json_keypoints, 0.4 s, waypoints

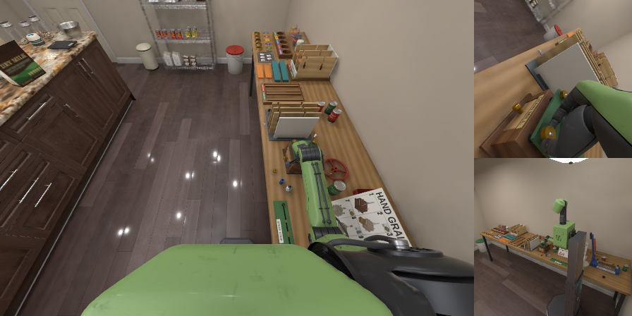R 545 -312 131, 4 -36 -93, 100 9 1, 7, tips 16 32 124, 17 63 125, 7 45 63, -10 42 56. Base. Head 0 58. Camera 118 0 803, 53 0 -85, 0 -100 0
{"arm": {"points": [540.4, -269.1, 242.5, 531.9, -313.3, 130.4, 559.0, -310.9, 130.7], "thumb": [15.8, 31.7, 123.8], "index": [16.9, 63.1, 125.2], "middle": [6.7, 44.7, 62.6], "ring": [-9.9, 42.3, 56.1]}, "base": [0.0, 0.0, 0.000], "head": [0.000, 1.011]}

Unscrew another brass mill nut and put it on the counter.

{"arm": {"points": [526.4, -253.0, 232.3, 535.8, -313.8, 128.8, 554.8, -307.7, 128.9], "thumb": [18.8, 63.6, 109.8], "index": [20.9, 32.0, 110.4], "middle": [6.6, 44.8, 62.5], "ring": [-9.9, 42.4, 56.0]}}
